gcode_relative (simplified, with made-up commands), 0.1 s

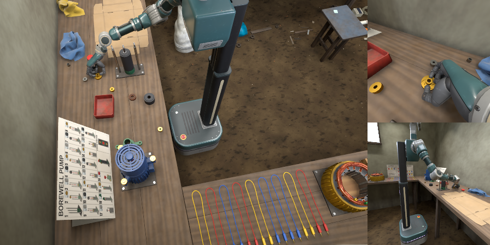R 590 -162 805, -5 50 -86, 100 9 -1, 11, tips 17 29 106, 17 66 107, 6 43 74, -10 40 66, -21 39 60. Base. Camera 348 811 2036, -13 -41 -90, -97 24 3

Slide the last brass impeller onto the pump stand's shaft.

G91 G1 X-0.3 Y0.5 Z-0.4 A0.0 B0.0 C0.0 S11.9
